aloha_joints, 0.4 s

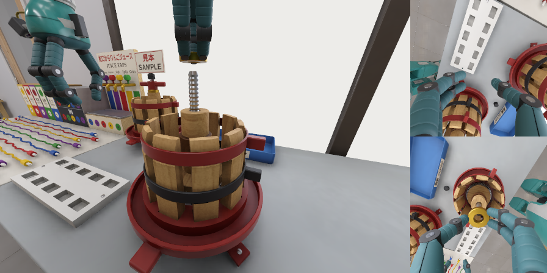R joints 123 12 -74 69 111 -94 -130, 373 168 288, 0 0 -100, -83 -56 0, 31, tips 0 -26 145, 12 23 146, -12 23 146. L joints 78 112 -64 122 -71 84 57, 322 414 218, 0 -1 -100, 90 44 0, 45, tips 0 31 145, 12 -30 147, -12 -31 147. Torso joints 478. Base. Head 30 23. Camera 189 46 248, 80 46 -38, 49 -87 0
[1.368, 1.953, -1.125, 2.138, -1.239, 1.473, 0.989, 0.36, 0.000, 0.031, 0.145, 0.012, -0.030, 0.147, -0.012, -0.031, 0.147, 2.151, 0.206, -1.283, 1.197, 1.931, -1.638, -2.269, 0.25, 0.000, -0.026, 0.145, 0.012, 0.023, 0.146, -0.012, 0.023, 0.146, 0.478, 0.000, 0.000, 0.000, 0.515, 0.393]

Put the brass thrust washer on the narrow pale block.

[1.368, 1.952, -1.125, 2.137, -1.239, 1.473, 0.989, 0.36, 0.000, 0.032, 0.145, 0.012, -0.031, 0.147, -0.012, -0.031, 0.147, 2.139, 0.209, -1.286, 1.215, 1.926, -1.629, -2.258, 0.13, 0.000, -0.017, 0.143, 0.012, 0.016, 0.145, -0.012, 0.016, 0.145, 0.478, 0.000, 0.000, 0.000, 0.516, 0.393]
